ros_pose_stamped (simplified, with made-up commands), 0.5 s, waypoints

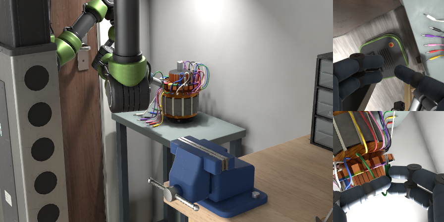R 415 172 170, 78 50 -38, -42 86 29, 0, tips 0 -6 128, 12 9 132, -12 5 130. L 334 273 209, -18 8 -98, 86 -47 -19, 13, tips 0 16 130, 12 -14 131, -12 -14 131. Base. Camera -619 -1354 672, 55 77 -32, 81 -59 -1
right_pose: {position: {x: 0.4150, y: 0.1717, z: 0.1704}, orientation: {x: -0.107, y: 0.823, z: 0.238, w: 0.504}}
right_gripper: {position: 0.0000}
right_thumb: {thumb_x: 0.0000, thumb_y: -0.0061, thumb_z: 0.1279}
right_index: {index_x: 0.0115, index_y: 0.0089, index_z: 0.1325}
right_middle: {middle_x: -0.0115, middle_y: 0.0047, middle_z: 0.1303}
left_pose: {position: {x: 0.3343, y: 0.2726, z: 0.2089}, orientation: {x: -0.855, y: -0.510, z: 0.055, w: 0.080}}
left_gripper: {position: 0.0133}
left_thumb: {thumb_x: 0.0000, thumb_y: 0.0160, thumb_z: 0.1297}
left_index: {index_x: 0.0115, index_y: -0.0144, index_z: 0.1308}
left_middle: {middle_x: -0.0115, middle_y: -0.0144, middle_z: 0.1308}
base: {forward: 0.0000, left: 0.0000, turn_left: 0.000}

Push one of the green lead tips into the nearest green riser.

right_pose: {position: {x: 0.4487, y: 0.1547, z: 0.1886}, orientation: {x: 0.013, y: 0.705, z: 0.133, w: 0.696}}
right_thumb: {thumb_x: 0.0000, thumb_y: 0.0098, thumb_z: 0.1150}
right_index: {index_x: 0.0115, index_y: -0.0076, index_z: 0.1210}
right_middle: {middle_x: -0.0115, middle_y: -0.0082, middle_z: 0.1213}
left_pose: {position: {x: 0.3343, y: 0.2727, z: 0.2088}, orientation: {x: -0.855, y: -0.510, z: 0.055, w: 0.080}}
left_gripper: {position: 0.0134}
left_thumb: {thumb_x: 0.0000, thumb_y: 0.0162, thumb_z: 0.1300}
left_index: {index_x: 0.0115, index_y: -0.0145, index_z: 0.1307}
left_middle: {middle_x: -0.0115, middle_y: -0.0145, middle_z: 0.1307}
base: {forward: -0.0001, left: 0.0000, turn_left: 0.000}
